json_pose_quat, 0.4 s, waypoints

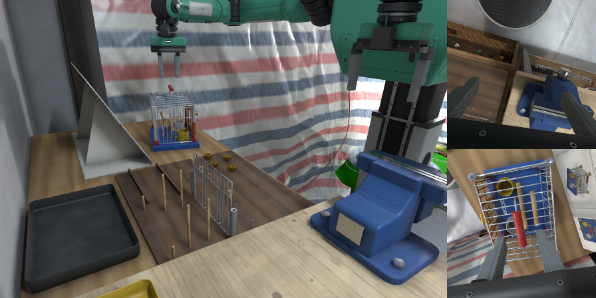R 465 -544 239, 0 -1 -100, 94 -35 0, 40. L 323 100 283, 0 0 -100, 0 100 0, 110. Base. Camera 911 373 387, -55 -74 -39, -81 59 2
{"right": {"position": [0.465, -0.544, 0.239], "rotation": [0.003, 0.821, 0.571, -0.003], "gripper": 0.040}, "left": {"position": [0.323, 0.100, 0.283], "rotation": [0.001, 0.000, -1.000, -0.001], "gripper": 0.110}, "base": [0.000, 0.000, 0.000]}

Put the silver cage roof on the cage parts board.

{"right": {"position": [0.461, -0.544, 0.178], "rotation": [-0.002, 0.823, 0.568, 0.004]}}
